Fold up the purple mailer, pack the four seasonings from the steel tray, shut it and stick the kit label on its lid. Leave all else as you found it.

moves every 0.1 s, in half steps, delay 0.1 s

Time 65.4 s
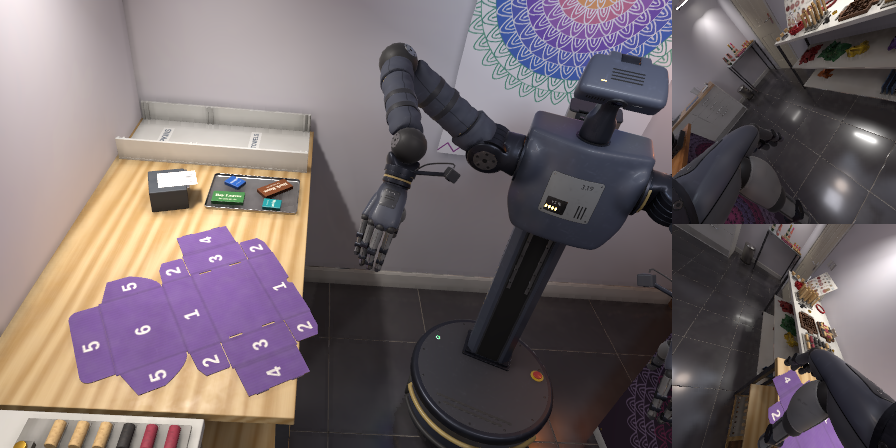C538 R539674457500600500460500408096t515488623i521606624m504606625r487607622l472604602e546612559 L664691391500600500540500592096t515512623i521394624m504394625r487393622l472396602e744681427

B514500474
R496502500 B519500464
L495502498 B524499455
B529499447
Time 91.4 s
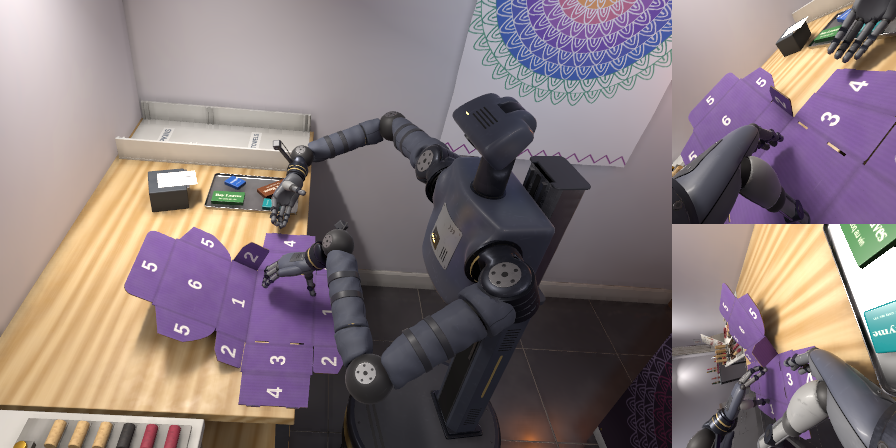C538 R483719547526486405435570472096t515488623i521604625m504606625r487607622l472604602e561688623 L490736486495600501595505470096t515512623i521394624m504393626r487393622l472396602e534711402

R512500512 L503500501500506500500
R512500512500502500500 L503500501500506500500
R512500512501502502500e515492504 L501500502500506500500
R511500510501502502500e515496504 L501500502500506500500
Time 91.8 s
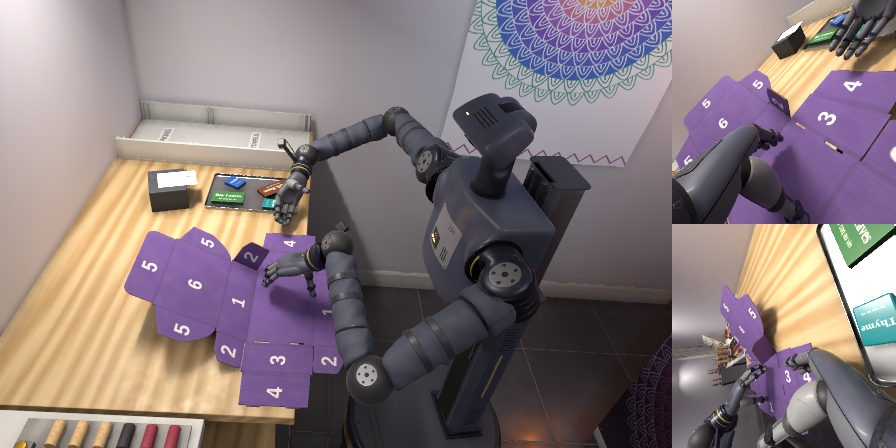C538 R486718549525486404434570473096t515488623i521604625m504606625r487607622l472604602e563684624 L491736486496600501594504465096t515512623i521394624m504393626r487393622l472396602e534711401

R511502510500502500500e512498503 L500500500500506500500
R511498510498502501500e520500504 L500500500500504500500
R512500512498502501500e520500504 L500500500500504500500
R516502510e520502504 L501500502500506500500
